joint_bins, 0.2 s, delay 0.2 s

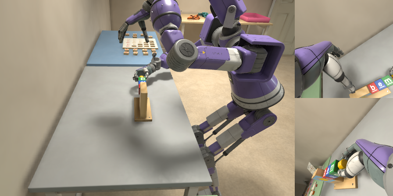R joints 42 51 -29 101 132 -28 14, 508 -123 112, -1 100 -1, 98 1 -21, 28, tips 15 25 125, 24 68 126, 6 69 126, -10 40 66. L joints 124 15 -51 93 54 -115 58, 555 23 381, 0 0 -100, -100 0 0, 96, tips 15 12 123, 21 -106 124, 4 -106 125, -13 -107 122. Torso joints 359. Base. Camera 566 954 655, -8 -84 -53, -100 6 4

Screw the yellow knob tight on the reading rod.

136 142 113 134 125 139 155 22 128 130 128 128 125 128 127 126 128 128 128 127 128 128 128 128 128 128 128 255 128 128 128 128 128 128 128 128 128 128 128 128 128 128 128 128
